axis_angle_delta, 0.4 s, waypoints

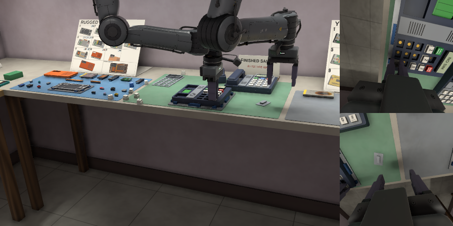R 272 -310 101, 0 0 -100, 0 -100 0, 71. L 222 -73 41, 0 0 -100, 100 1 0, 13. Base. Camera -986 -480 494, 83 41 -38, 42 -91 -6

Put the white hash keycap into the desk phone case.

left position: 0.0 0.0 0.0; gripper: 2.8
base: 0.0 0.0 0.0
